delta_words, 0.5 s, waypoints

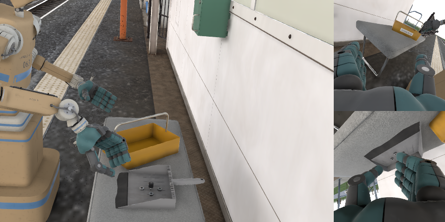R -131 722 1264, 67 74 -5, 38 -29 88, 37, tips 0 -33 181, 43 30 183, 14 30 183, -14 30 183, -43 30 183. L -326 806 2144, 67 17 -73, -64 -38 -67, 156, tips 0 97 180, 43 -93 183, 14 -93 183, -14 -93 183, -43 -93 183. Camera 841, 3 36 93, 100 -9 0

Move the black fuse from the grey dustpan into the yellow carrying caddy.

R right 107 down 19 away 17 tipaway 13 cw 4 tipleft 14 close 11t500510498i500496499m500496499r500496499l500496499 L right 1 near 1 tipaway 0
